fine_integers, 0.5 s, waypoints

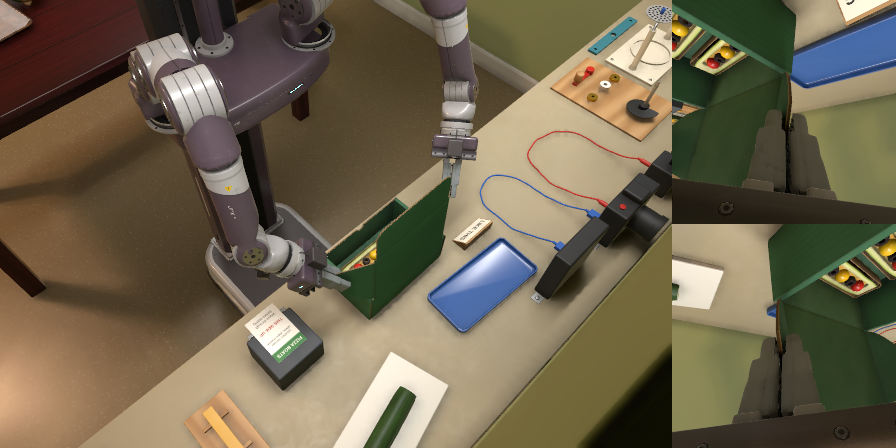R 554 -156 1014, 48 55 -68, -78 62 -4, 6. L 551 172 1017, 48 -55 -68, 78 62 4, 7. Base. Camera 935 -500 1985, -42 37 -83, 67 74 -1
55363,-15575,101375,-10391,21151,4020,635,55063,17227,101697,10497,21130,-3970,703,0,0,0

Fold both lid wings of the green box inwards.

52997,-13126,100924,-5094,21946,1816,383,52701,14804,101188,5229,21966,-1804,697,-2,1,0
